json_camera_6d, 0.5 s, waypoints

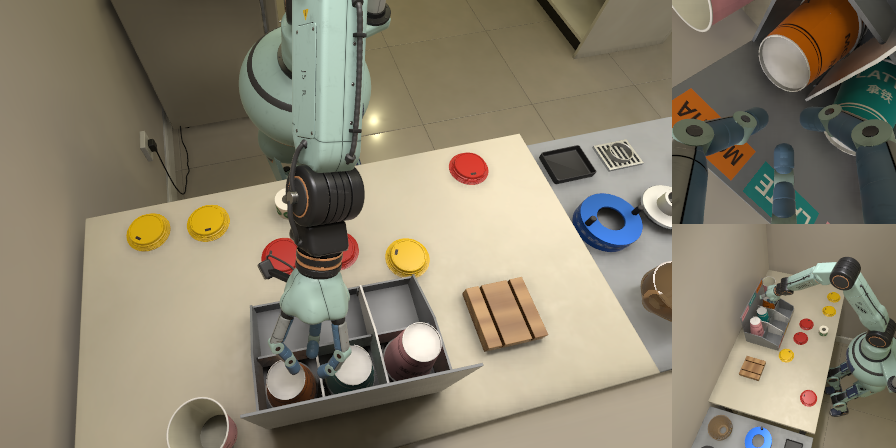R -37 195 603, -9 92 37, 90 -9 43, 30, tips 0 -23 147, 20 12 147, -20 11 147. Base. Camera 823, 0 -48 -88
{"arm": {"position": [-0.037, 0.195, 0.603], "rotation": [-0.433, -0.374, 0.820, 0.897, -0.086, 0.434], "gripper": 0.030, "thumb": [0.000, -0.023, 0.147], "index": [0.020, 0.012, 0.147], "middle": [-0.020, 0.011, 0.147]}, "base": [0.000, 0.000, 0.000]}

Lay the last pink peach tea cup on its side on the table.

{"arm": {"position": [-0.161, 0.251, 0.605], "rotation": [-0.218, -0.068, 0.973, 0.961, -0.188, 0.203], "gripper": 0.030, "thumb": [0.000, -0.023, 0.147], "index": [0.020, 0.012, 0.147], "middle": [-0.020, 0.011, 0.147]}, "base": [0.000, 0.000, 0.000]}
